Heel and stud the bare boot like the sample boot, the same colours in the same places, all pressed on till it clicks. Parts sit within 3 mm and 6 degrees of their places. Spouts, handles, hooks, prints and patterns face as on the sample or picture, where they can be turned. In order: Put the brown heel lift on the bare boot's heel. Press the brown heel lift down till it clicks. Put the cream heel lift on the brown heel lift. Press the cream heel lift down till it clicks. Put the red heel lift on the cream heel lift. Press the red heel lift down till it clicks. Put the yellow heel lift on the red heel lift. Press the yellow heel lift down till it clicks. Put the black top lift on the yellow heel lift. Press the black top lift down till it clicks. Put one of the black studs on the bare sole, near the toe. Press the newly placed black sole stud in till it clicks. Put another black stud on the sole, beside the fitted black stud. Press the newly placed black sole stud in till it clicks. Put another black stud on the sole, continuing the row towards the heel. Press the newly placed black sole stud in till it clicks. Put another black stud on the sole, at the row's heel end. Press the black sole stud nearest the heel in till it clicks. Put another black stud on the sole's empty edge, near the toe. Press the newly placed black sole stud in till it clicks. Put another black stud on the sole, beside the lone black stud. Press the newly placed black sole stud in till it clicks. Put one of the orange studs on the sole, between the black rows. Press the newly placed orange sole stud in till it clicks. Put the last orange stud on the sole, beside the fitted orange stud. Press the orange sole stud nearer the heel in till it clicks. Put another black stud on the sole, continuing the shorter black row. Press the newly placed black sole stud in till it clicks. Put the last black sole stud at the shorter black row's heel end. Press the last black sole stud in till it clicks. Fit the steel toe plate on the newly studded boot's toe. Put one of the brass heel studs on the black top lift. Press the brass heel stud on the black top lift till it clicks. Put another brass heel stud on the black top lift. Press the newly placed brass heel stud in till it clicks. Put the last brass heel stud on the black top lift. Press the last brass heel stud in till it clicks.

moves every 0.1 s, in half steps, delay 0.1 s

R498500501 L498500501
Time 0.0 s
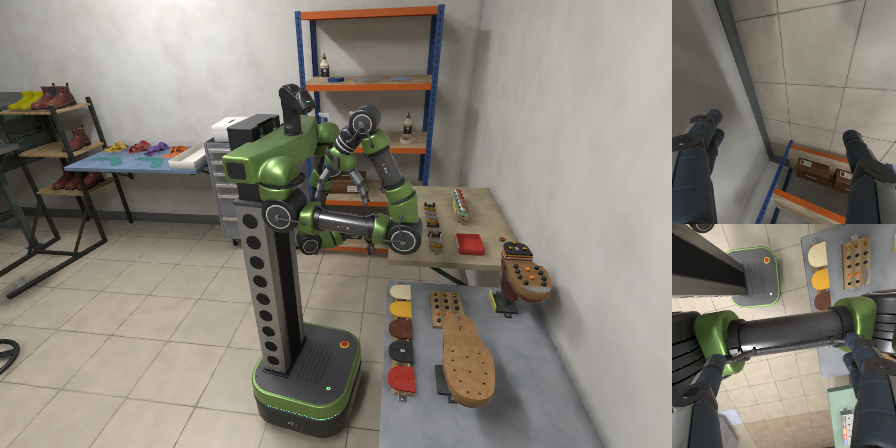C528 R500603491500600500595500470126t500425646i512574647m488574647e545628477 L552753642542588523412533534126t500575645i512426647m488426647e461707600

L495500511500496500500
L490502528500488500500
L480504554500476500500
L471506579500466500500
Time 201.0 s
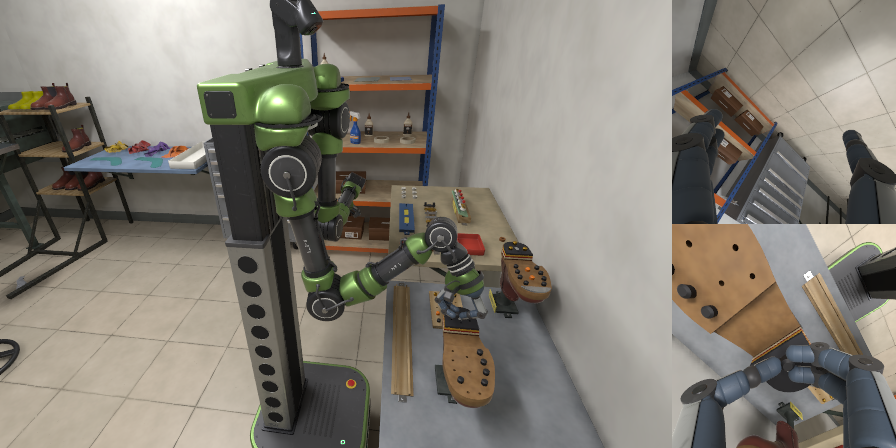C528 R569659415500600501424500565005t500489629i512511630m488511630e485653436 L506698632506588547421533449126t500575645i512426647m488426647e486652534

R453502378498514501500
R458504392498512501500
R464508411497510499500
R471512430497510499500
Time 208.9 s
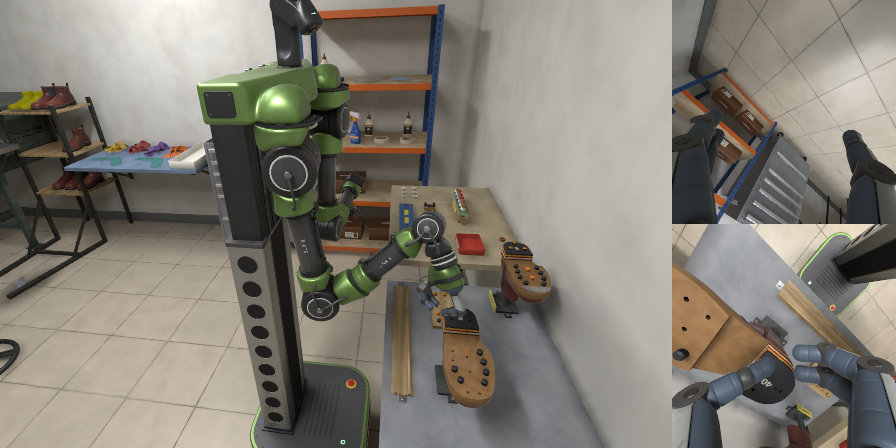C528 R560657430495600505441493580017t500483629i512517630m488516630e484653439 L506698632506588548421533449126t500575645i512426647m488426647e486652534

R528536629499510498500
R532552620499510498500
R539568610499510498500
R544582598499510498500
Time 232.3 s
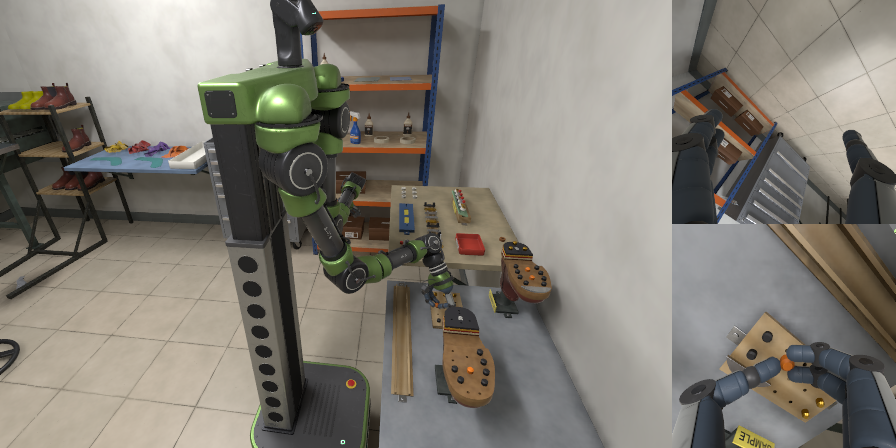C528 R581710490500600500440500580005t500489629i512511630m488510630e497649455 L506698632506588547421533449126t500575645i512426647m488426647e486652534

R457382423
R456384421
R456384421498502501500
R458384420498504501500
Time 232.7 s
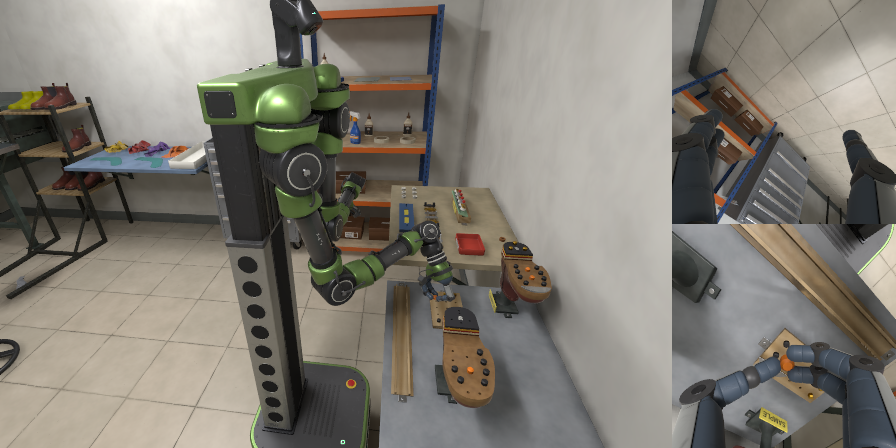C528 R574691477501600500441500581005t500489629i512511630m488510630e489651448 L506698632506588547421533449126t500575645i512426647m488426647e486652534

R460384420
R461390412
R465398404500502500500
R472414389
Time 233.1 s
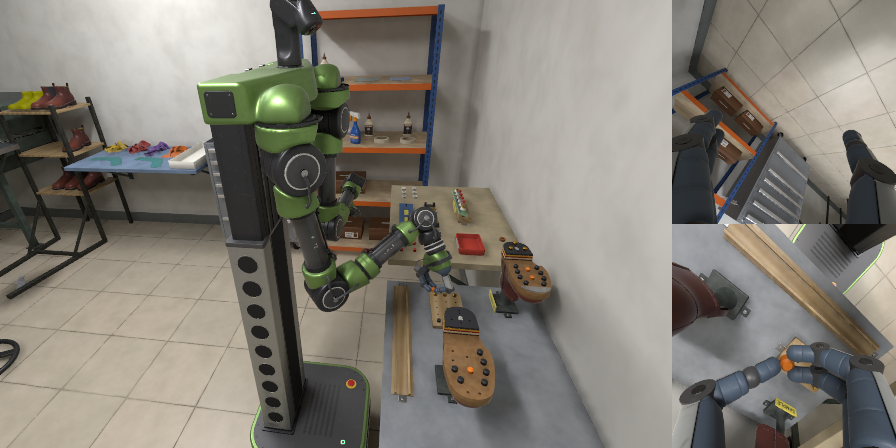C528 R568672464501600500442500582005t500489629i512511630m488510630e486652445 L506698632506588547421533449126t500575645i512426647m488426647e486652534

R480428379498504501500
R490448367
R498464361498504501500
R506482358
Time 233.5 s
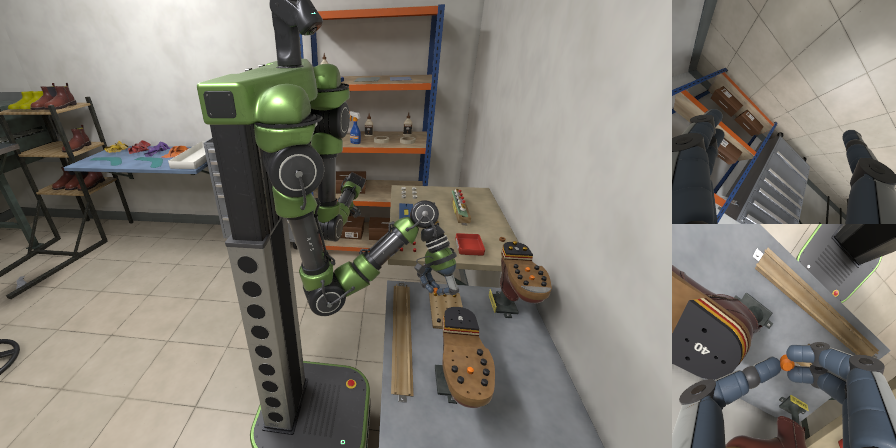C528 R565661444500600500444500583005t500489629i512511630m488510630e485653441 L506698632506588547421533449126t500575645i512426647m488426647e486652534

R512492357
R513498359498502501500
R514500361498504501500
R512500371
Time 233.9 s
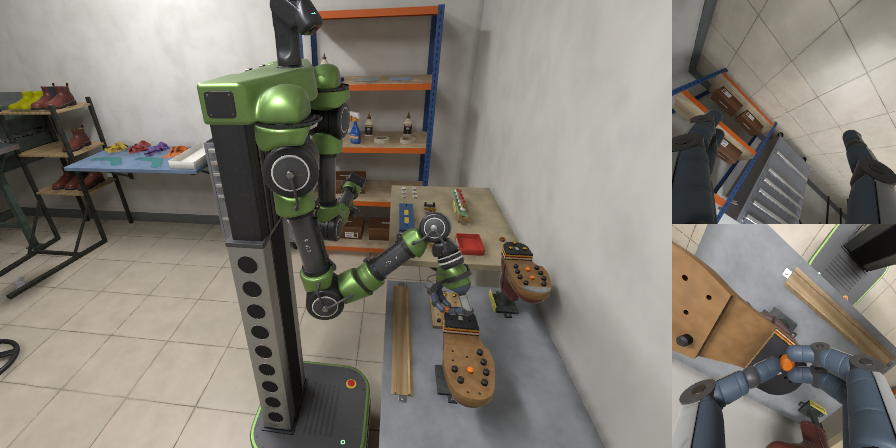C528 R567659420499600500445499583005t500489629i512511630m488510630e487652437 L506698632506588547421533449126t500575645i512426647m488426647e486652534

R511502384
R509508403499502498500
R506512424
R502518453
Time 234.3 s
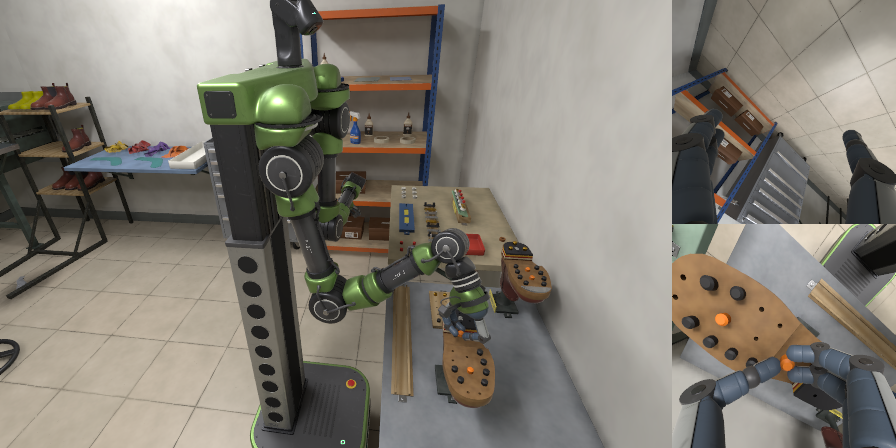C528 R569660401499600501446499584005t500489629i512511630m488510630e490652434 L506698632506588548421533449126t500575645i512426647m488426647e486652534

R500520476
R498518492
hold
hold
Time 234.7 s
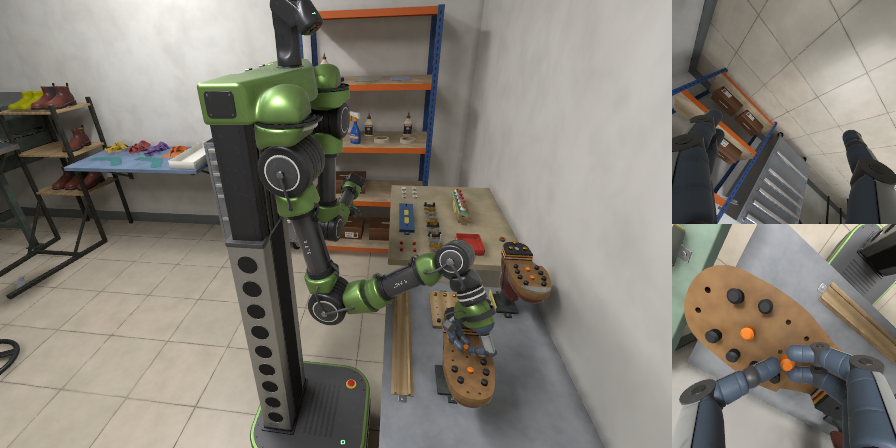C528 R570663397500600500446500584005t500489629i512511630m488510630e489652433 L506698632506588548421533449126t500575645i512426647m488426647e486652534

hold
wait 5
R498500501t500501500i500498499m500499500
hold
hold
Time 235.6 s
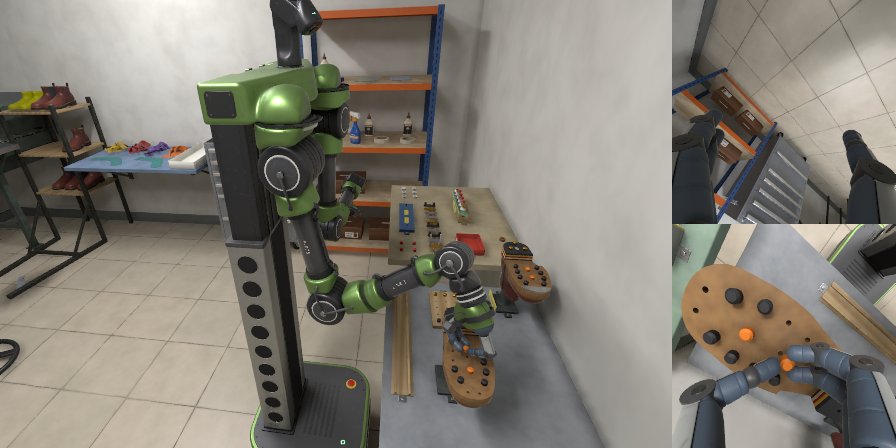C528 R570664397500600500446500584005t500488629i512511630m488510630e489652433 L506698632506588548421533449126t500575645i512426647m488426647e486652534

R500504496
R502508490
R501510488
R501510493
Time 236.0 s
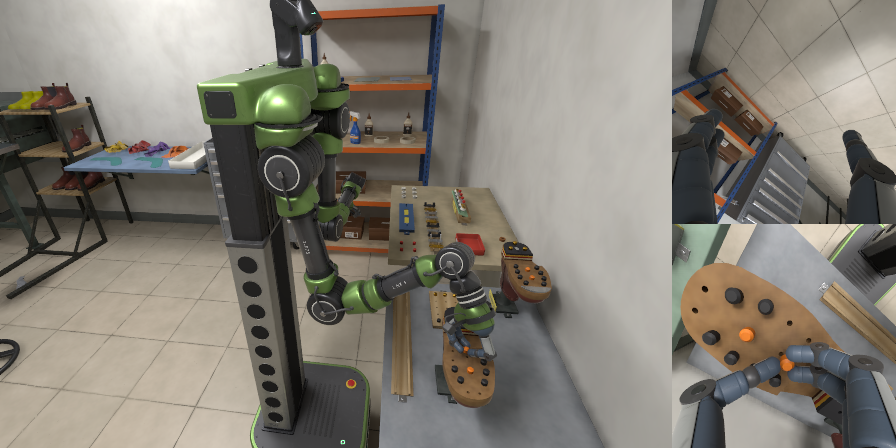C528 R570665396500600500446500584005t500488629i512510630m488510630e489652433 L506698632506588548421533449126t500575645i512426647m488426647e486652534

R498508496
R497506499
R497506499
R498506501
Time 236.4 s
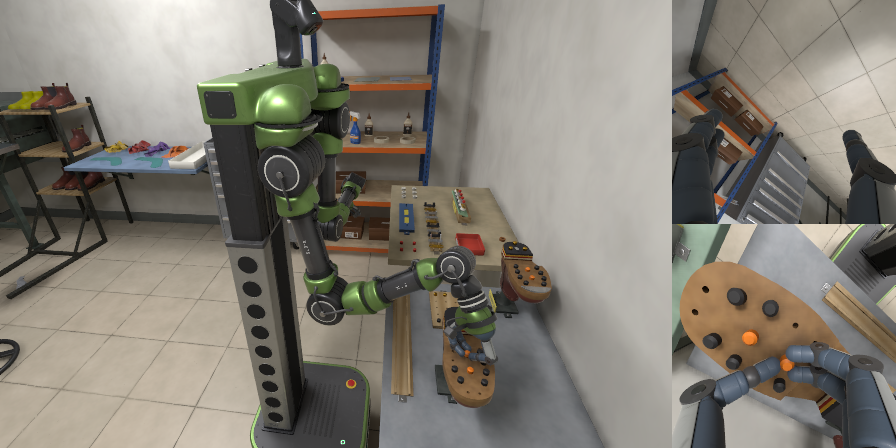C528 R570666395500600500446500584005t500488629i512510630m488510630e489652433 L506698632506588548421533449126t500575645i512426647m488426647e486652534

hold
hold
hold
hold
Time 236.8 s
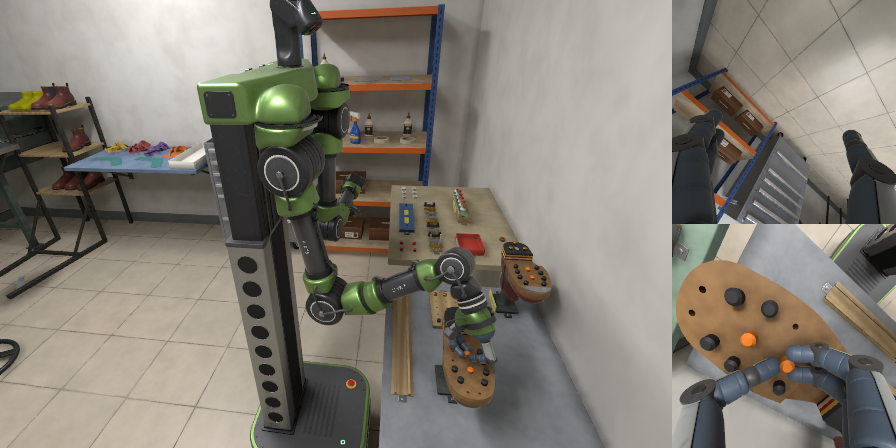C528 R570667396500600500446500584005t500489629i512510630m488510630e488652433 L506698632506588548421533449126t500575645i512426647m488426647e486652534

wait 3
R497500499
hold
R499498498
R502496499
hold
R499496503
R495498504
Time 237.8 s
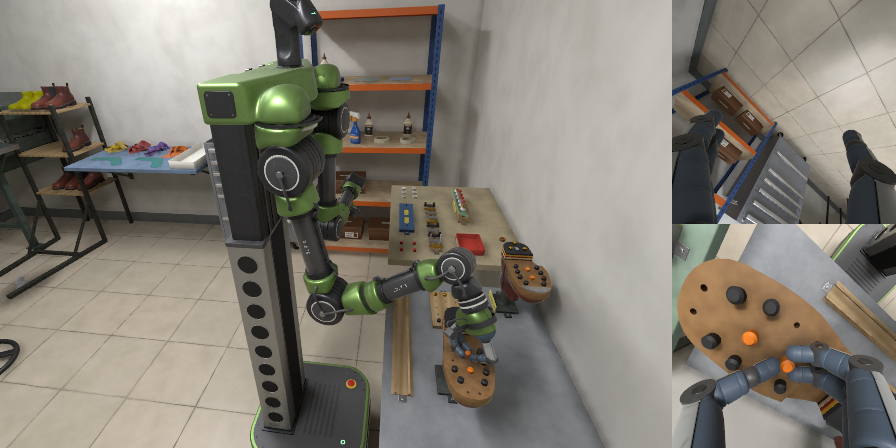C528 R571667395500600500446500584005t500488629i512510630m488510630e489652433 L506698632506588548421533449126t500575645i512426647m488426647e486652534

R491498504
R491500500
R494500496
R497500495
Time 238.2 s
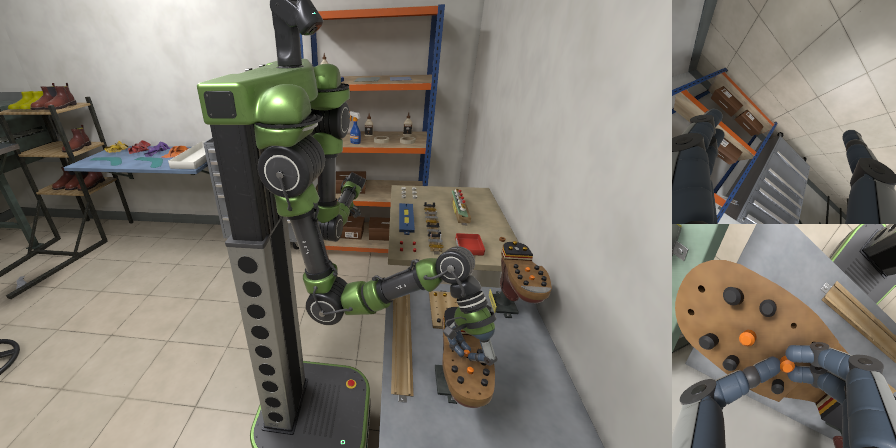C528 R570667396500600500446500584005t500488629i512510630m488510630e488652434 L506698632506588548421533449126t500575645i512426647m488426647e486652534

R501500493
R503500496
R501502502
hold
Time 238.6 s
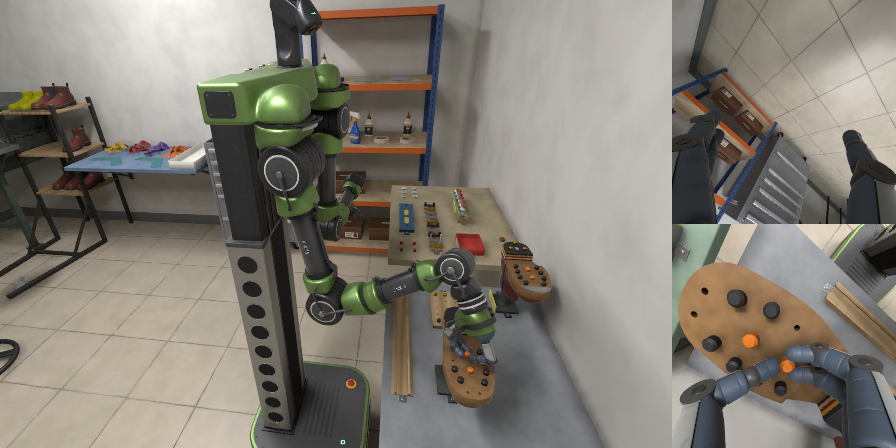C528 R570667395500600500446500584005t500488629i512510630m488510630e489652433 L506698632506588548421533449126t500575645i512426647m488426647e486652534

hold
hold
hold
R498494501
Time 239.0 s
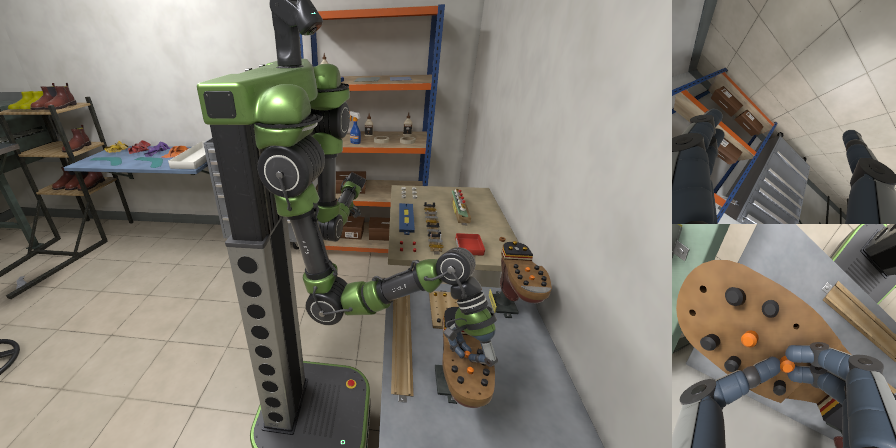C528 R570667395500600500446500584005t500489629i512510630m488510630e489652433 L506698632506588548421533449126t500575645i512426647m488426647e486652534

R496486502
R494480507i500500501
R493480512
hold
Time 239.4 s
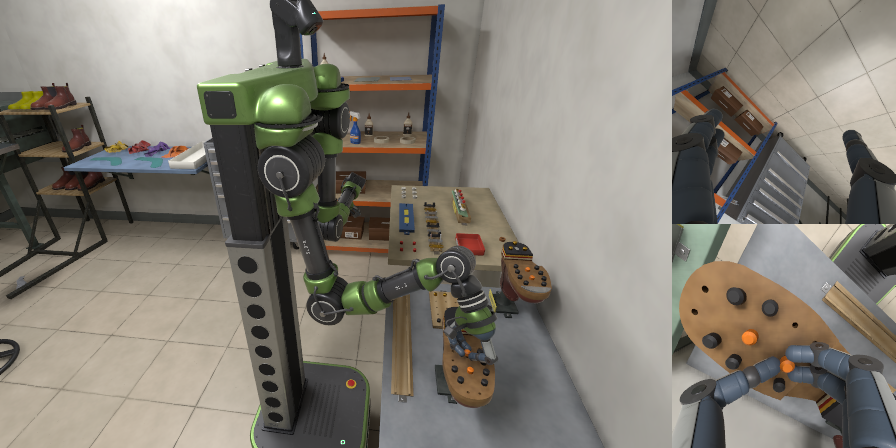C528 R570665396500600500446500584005t500488629i512511630m488510630e489652433 L506698632506588548421533449126t500575645i512426647m488426647e486652534

Ri500499499m500499499
hold
R498498501
hold
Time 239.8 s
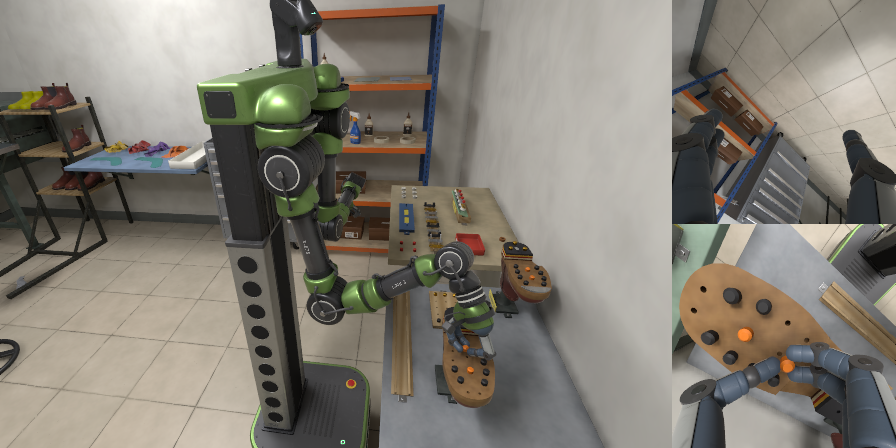C528 R570664397500600500446500584005t500488629i512511630m488510630e489652434 L506698632506588548421533449126t500575645i512426647m488426647e486652534

hold
hold
R501484506
R505472515
R517468545
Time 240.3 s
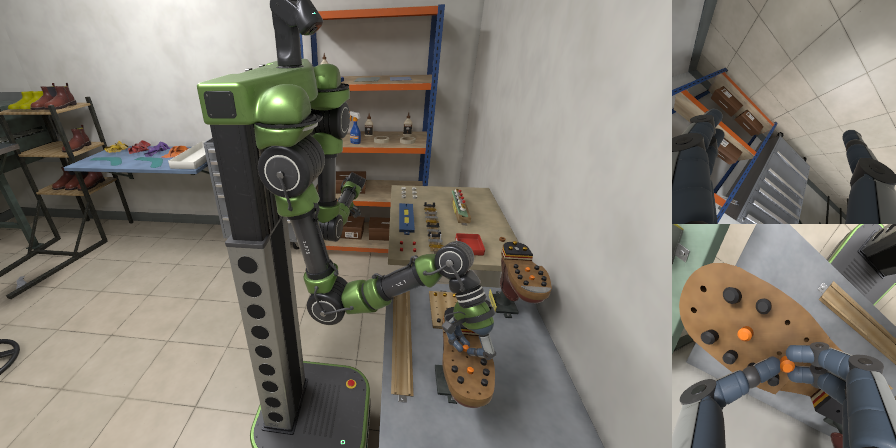C528 R570663398500600500446500584005t500488629i512511630m488510630e490652433 L506698632506588548421533449126t500575645i512426647m488426647e486652534

R530476577
R542484606500498500500
R548490621
R550496629500496500500
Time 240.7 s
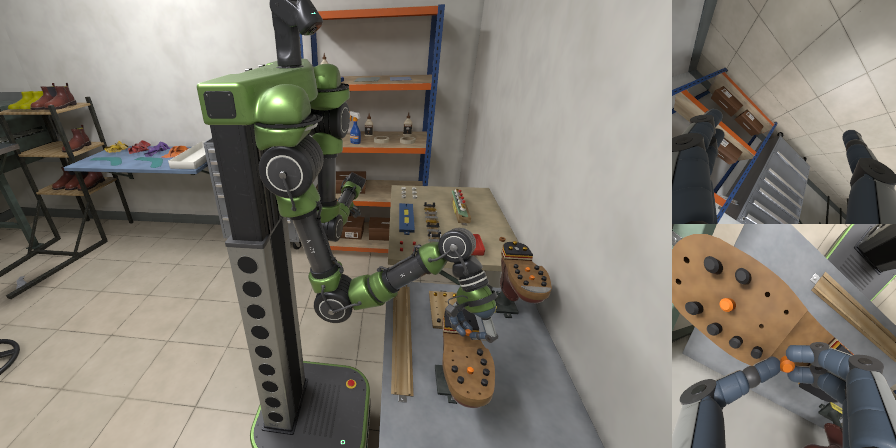C528 R575659410500600500446500584005t500488629i512511630m488510630e495651436 L506698632506588548421533449126t500575645i512426647m488426647e486652534

R552498633
R552502633
R549508632502498499500
R542522631
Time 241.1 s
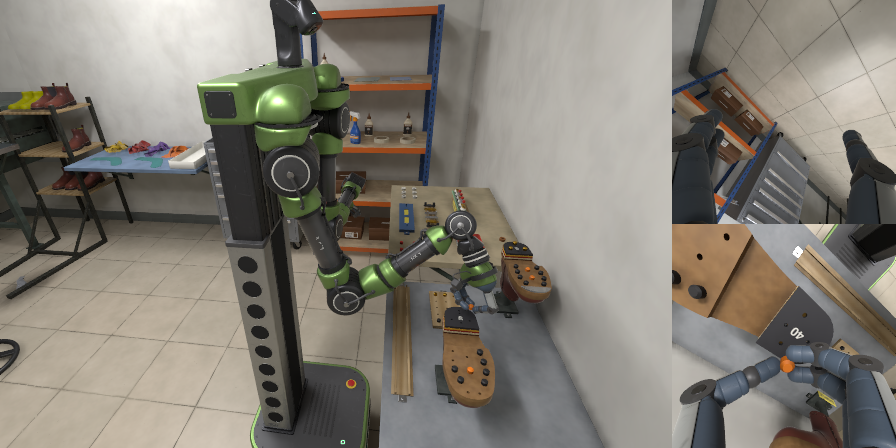C528 R584659432500600499445500583005t500488629i512511630m488510630e502649442 L506698632506588548421533449126t500575645i512426647m488426647e486652534

R533536630502496499500
R522556625
R512572618500496500500
R500588606
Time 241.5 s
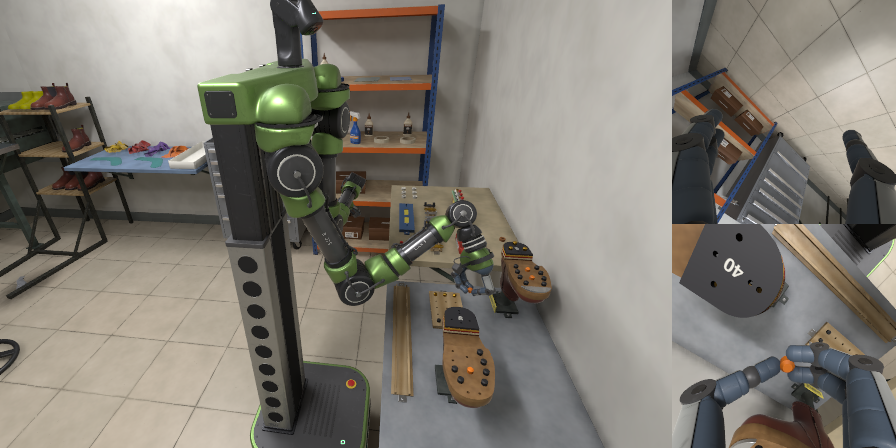C528 R590666453500600500443500582005t500488629i512511630m488510630e505647448 L506698632506588548421533449126t500575645i512426647m488426647e486652534

R493598596502496499500
R485606589
R481610586
R480612585502498499500
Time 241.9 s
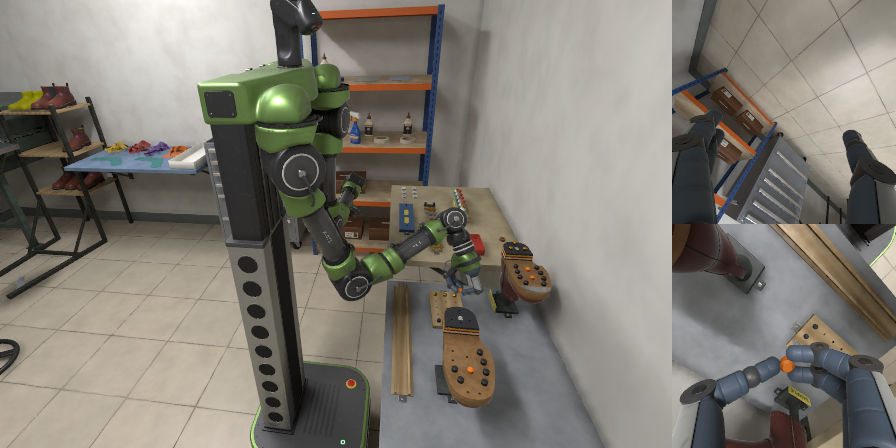C528 R589682470500600499442500581005t500488629i512511630m488510630e502648452 L506698632506588547421533449126t500575645i512426647m488426647e486652534

R480612585
R479612583502496499500
R480608580
R481602573
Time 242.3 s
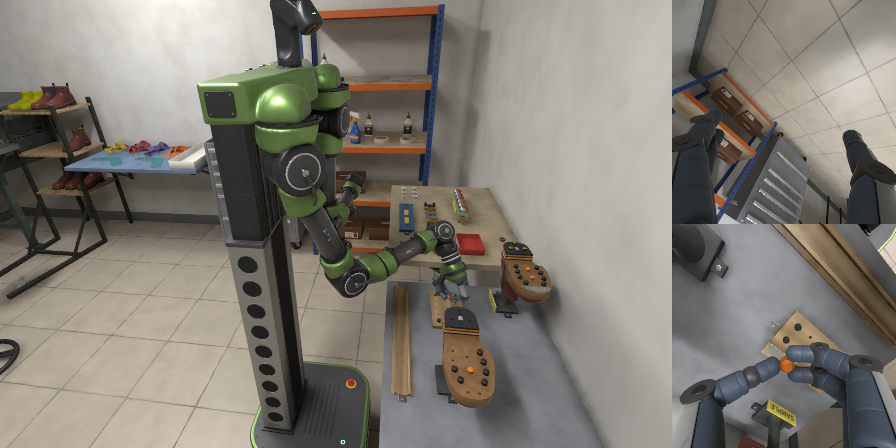C528 R586701484500600500441500581005t500488629i512511630m488510630e501647456 L506698632506588547421533449126t500575645i512426647m488426647e486652534

R485590562
R487578548500498500500
R489566534
R494550520
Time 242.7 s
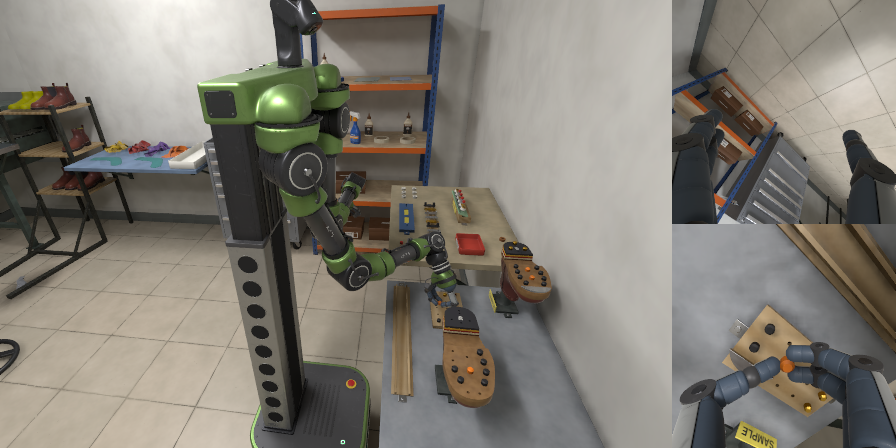C528 R584716494500600499440500580005t500488629i512511630m488510630e504645461 L506698632506588547421533449126t500575645i512426647m488426647e486652534

R495538509
R499522503
hold
hold
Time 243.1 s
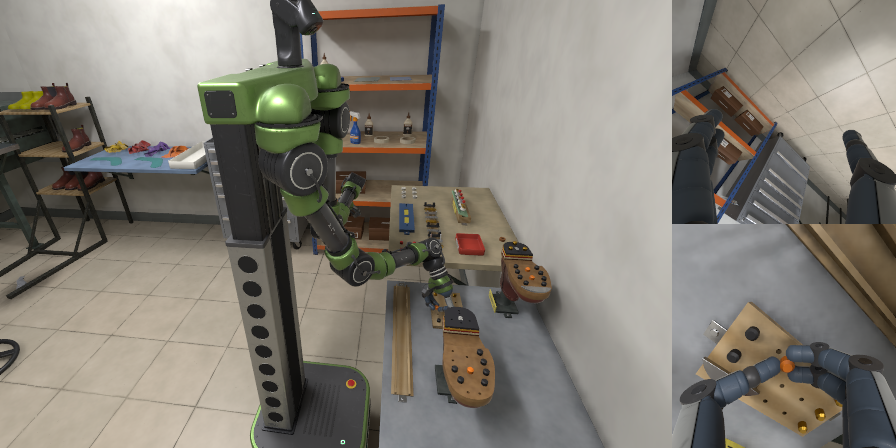C528 R584723496499600499440500580005t500488629i512511630m488510630e506644462 L506698632506588547421533449126t500575645i512426647m488426647e486652534

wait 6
R498500496t500502499
hold
hold
R499506498
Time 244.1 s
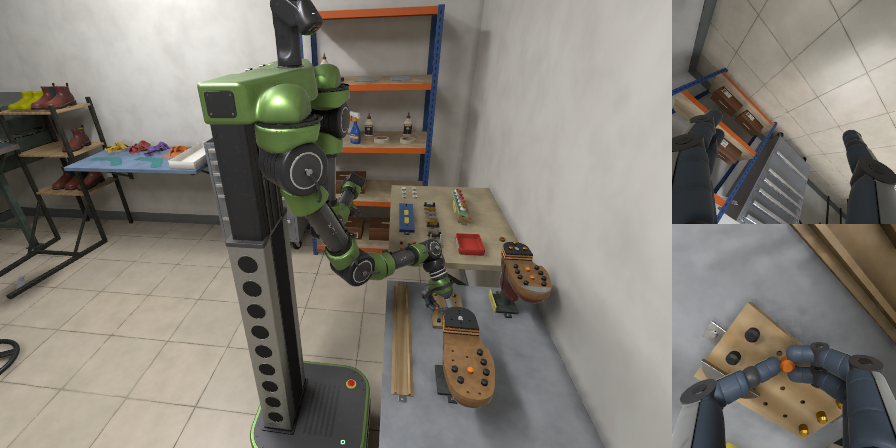C528 R584723496500600500440500580005t500489629i512511630m488510630e505644462 L506698632506588547421533449126t500575645i512426647m488426647e486652534

R498512496
R500510491
R502506486
R503504488
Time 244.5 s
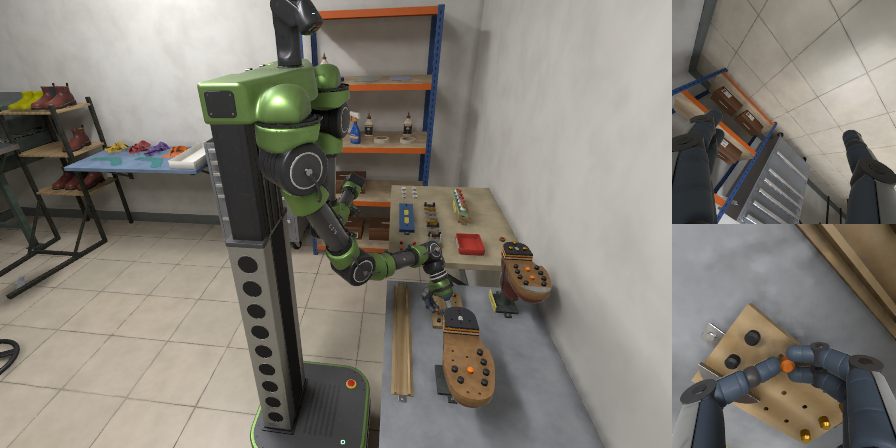C528 R584725495500600499440500580005t500489629i512511630m488510630e506644462 L506698632506588547421533449126t500575645i512426647m488426647e486652534

R500506491
R500506496
R499506498
R499504498
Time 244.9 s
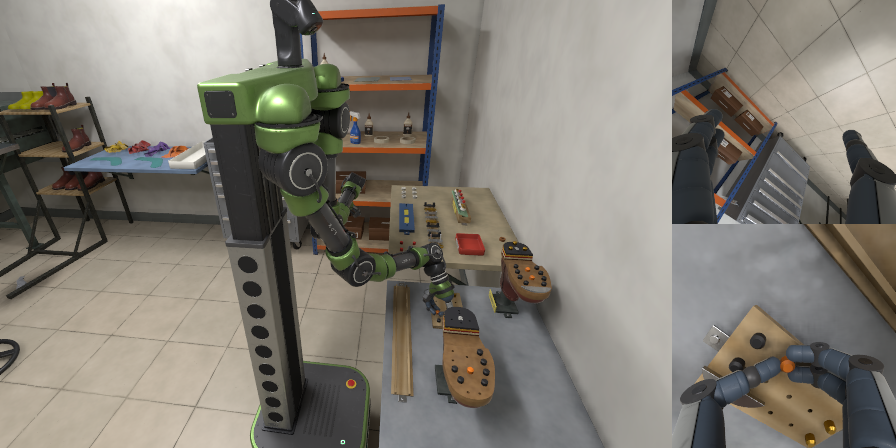C528 R585726494500600500440500580005t500489629i512511630m488510630e506644462 L506698632506588547421533449126t500575645i512426647m488426647e486652534

R497504499t500501499
Rm500499500
Rt500499501i500501500m500501500
Rt500497501i500502500m500502500
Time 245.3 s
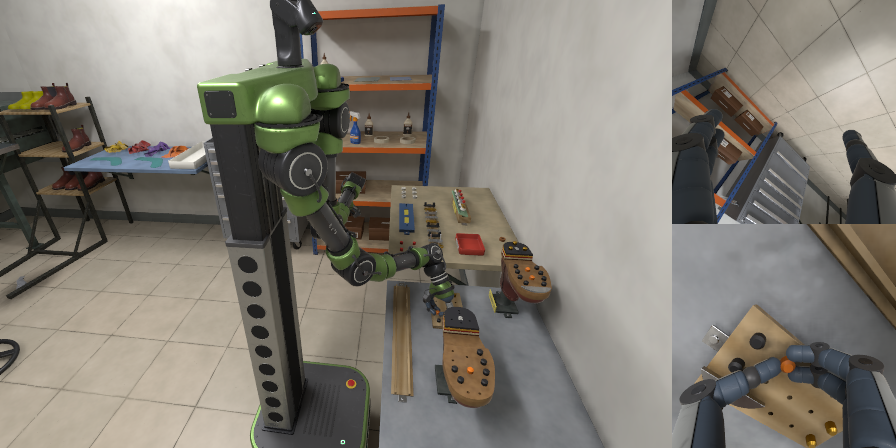C528 R585726494500600500440500580005t500489628i512511630m488511630e506644462 L506698632506588547421533449126t500575645i512426647m488426647e486652534

Rt500496501i500504500m500504500
Rt500494501i500505500m500505500
hold
Rt500494501
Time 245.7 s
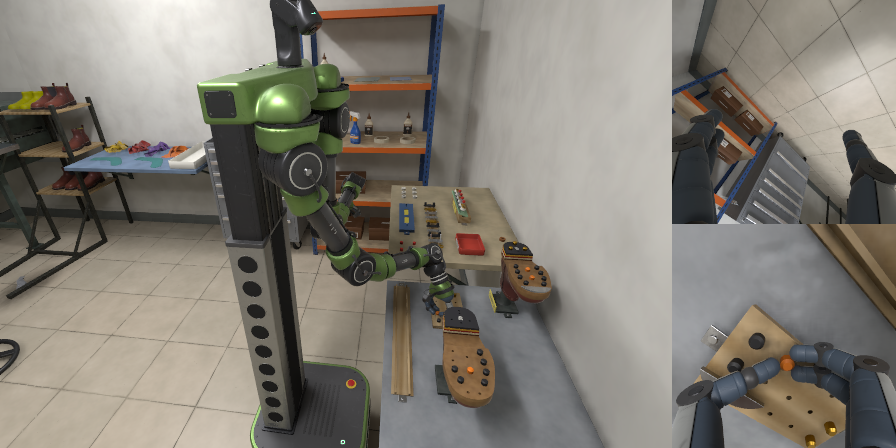C528 R585726494500600500440500580012t500486628i512515630m488515630e506644462 L506698632506588547421533449126t500575645i512426647m488426647e486652534

R498502496t500495502m500501500
Rt500495502
hold
R498500496
R498498496
R496494497t500496503
R497488499
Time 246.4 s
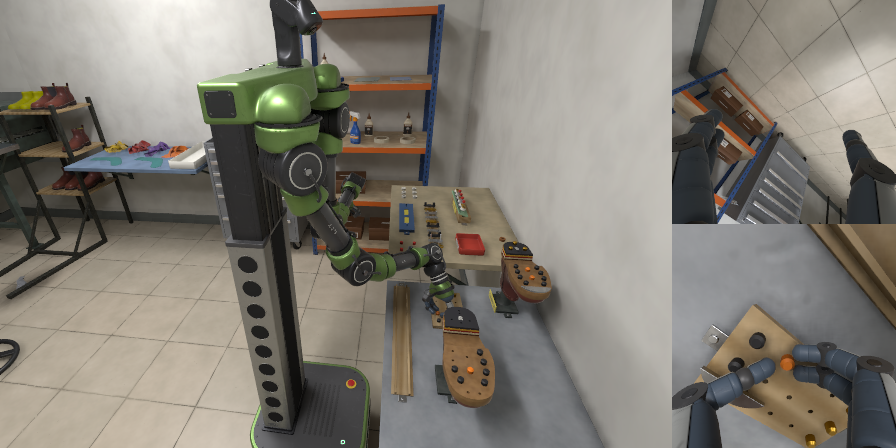C528 R585726494500600499440500580017t500482629i512516630m488516630e506644462 L506698632506588547421533449126t500575645i512426647m488426647e486652534

R496482502t500498502
R495476504t500501500
R495480504t500502499
hold
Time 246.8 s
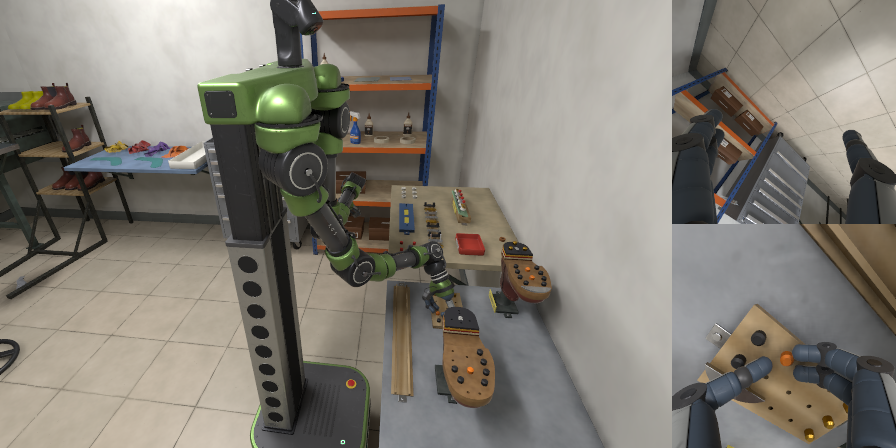C528 R584723495500600500440500580019t500480631i512516630m488516630e505645461 L506698632506588547421533449126t500575645i512426647m488426647e486652534

hold
hold
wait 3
R500504496
R501512493
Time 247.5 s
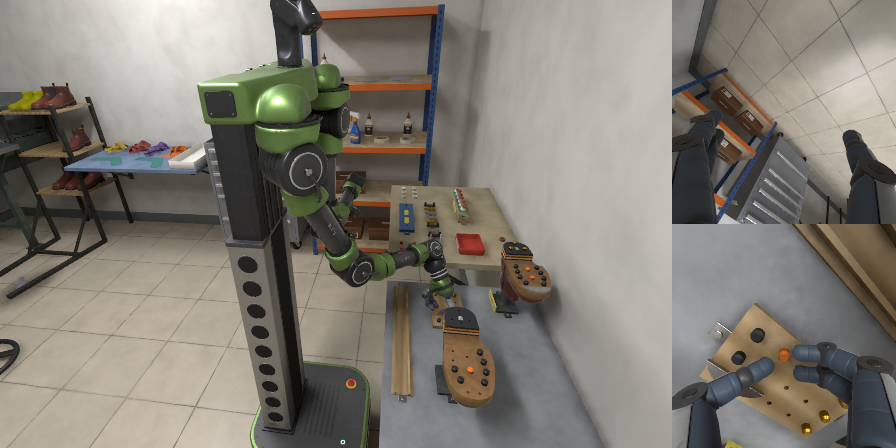C528 R584723495500600500440500580017t500482630i512516630m488516630e505645462 L506698632506588547421533449126t500575645i512426647m488426647e486652534

R501516493
R500518496t500505499i500496500m500496500
R499514498i500495500
R497512499t500505499m500496500
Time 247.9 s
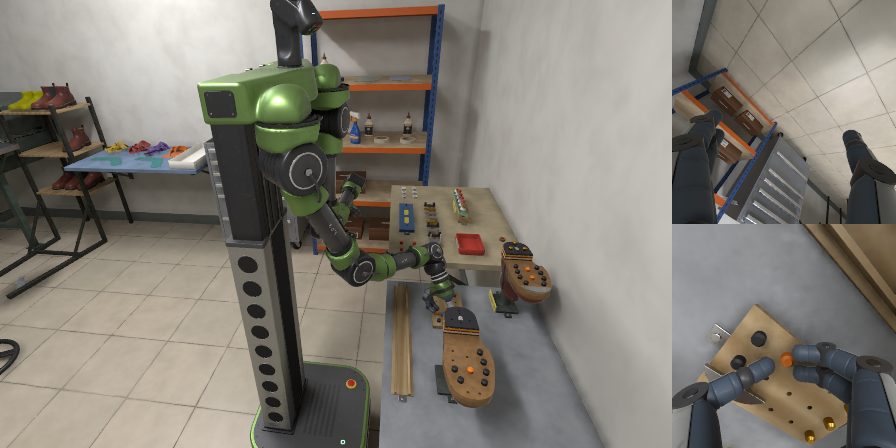C528 R585726494499600500440500580012t500485629i512514630m488514630e506644462 L506698632506588547421533449126t500575645i512426647m488426647e486652534

Rt500505500i500495500m500495500
R497504499i500495500
Rt500504501i500495500m500495500
Rt500499500i500500499m500500499
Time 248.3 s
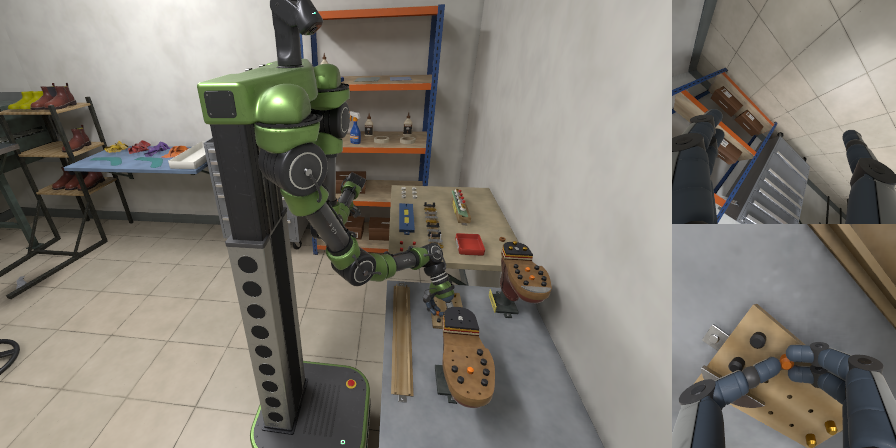C528 R585726494500600499440500580004t500489629i512510631m488510631e506644462 L506698632506588547421533449126t500575645i512426647m488426647e486652534

Rt500501499i500499499m500499499
hold
Ri500498499m500498499
Rt500502500
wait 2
R496496500
R496490500
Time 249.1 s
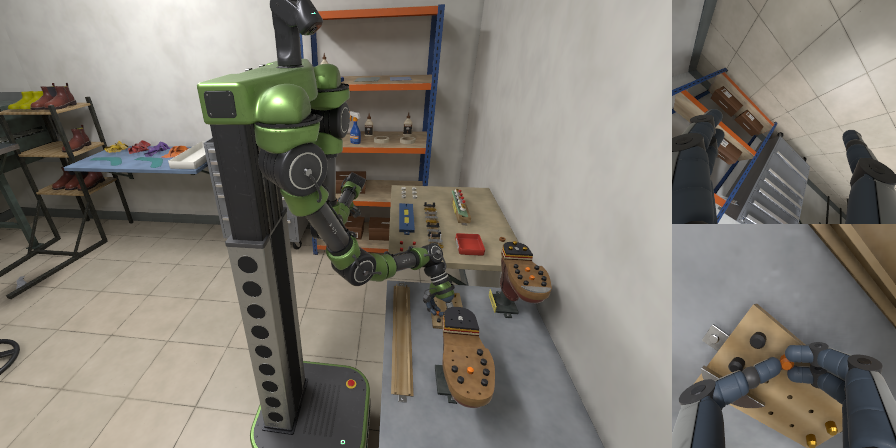C528 R585726494500600499440500580004t500489628i512510630m488510630e506644462 L506698632506588547421533449126t500575645i512426647m488426647e486652534

R497484499
R497482499
R495486503
R490494507
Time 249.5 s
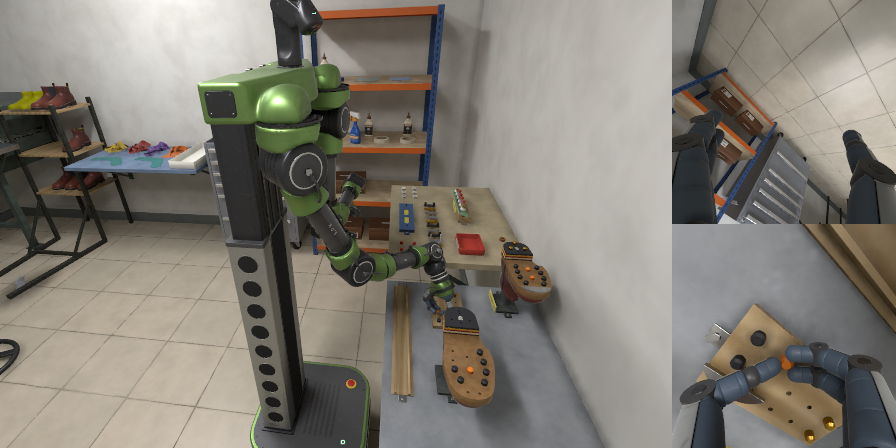C528 R585724494500600500440500580004t500489629i512510630m488510630e506644462 L506698632506588547421533449126t500575645i512426647m488426647e486652534

R493502508
R495506504i500499500
R498508501t500501500m500499500
R497506499t500499500i500501500m500501500
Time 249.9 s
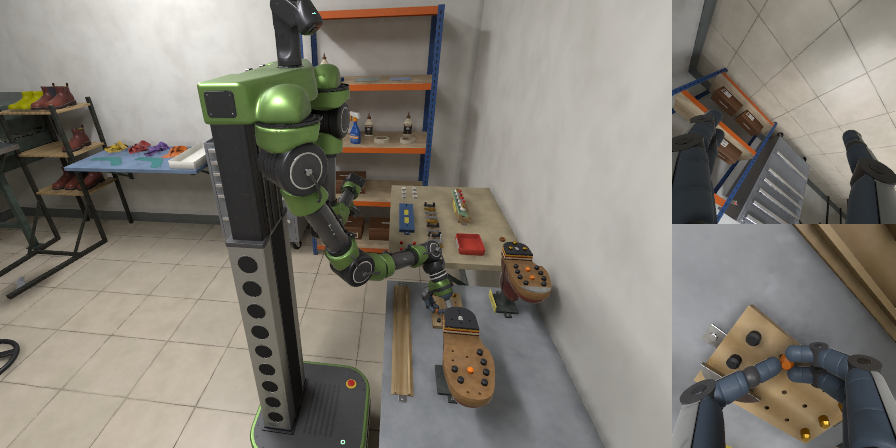C528 R584724496500600499440500580004t500489629i512510630m488510630e506644462 L506698632506588547421533449126t500575645i512426647m488426647e486652534

R497504499
hold
Rt500502500i500498500m500499500
Rt500503499m500498500
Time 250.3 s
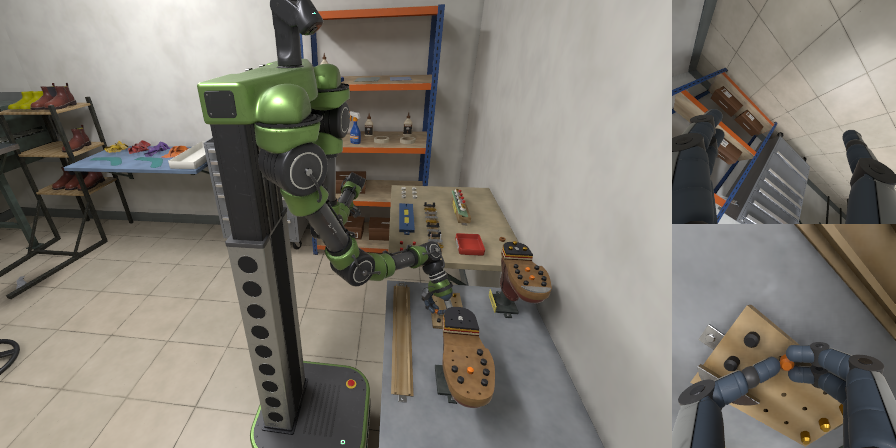C528 R584725496500600500440500580006t500488629i512511630m488511630e506644462 L506698632506588547421533449126t500575645i512426647m488426647e486652534

hold
Ri500498499
hold
hold
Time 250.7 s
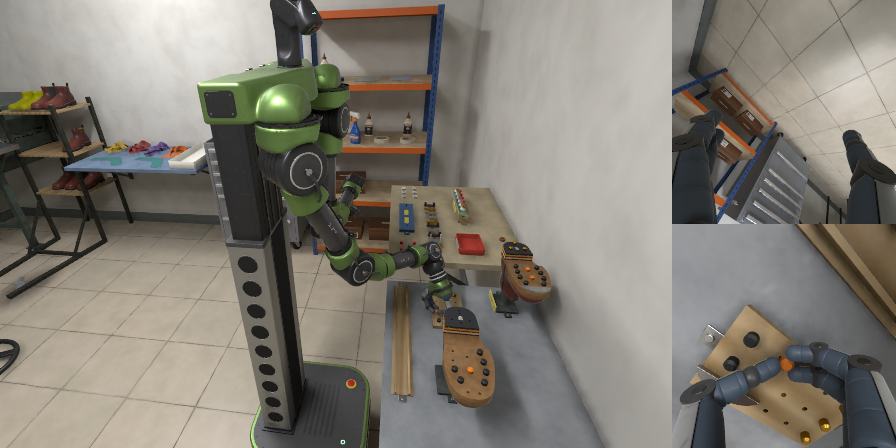C528 R584725496500600500440500580004t500489629i512510630m488510630e506644462 L506698632506588547421533449126t500575645i512426647m488426647e486652534

R496482497
R495462494
R488434479
R480412463
